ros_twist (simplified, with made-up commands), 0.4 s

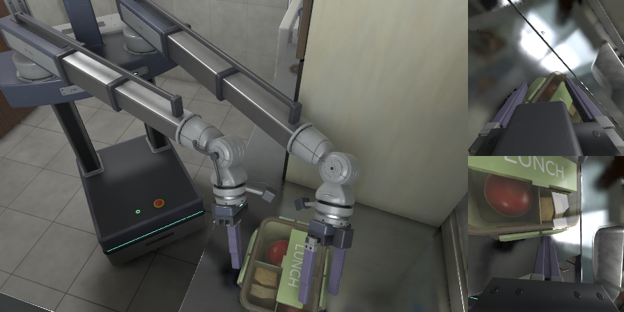R 881 94 54, 54 -19 -82, 50 -71 49, 0. L 1020 198 80, 53 -45 -71, -3 -85 52, 80. Camera 1179 -63 731, -61 31 -72, 46 89 -1

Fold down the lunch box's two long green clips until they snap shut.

right_twist: {linear: {x: 0.021, y: 0.019, z: -0.010}, angular: {x: -0.07, y: 0.13, z: 0.00}}
right_gripper: {position: 0.000}
left_twist: {linear: {x: -0.013, y: -0.016, z: -0.006}, angular: {x: -0.14, y: 0.18, z: 0.01}}
left_gripper: {position: 0.080}
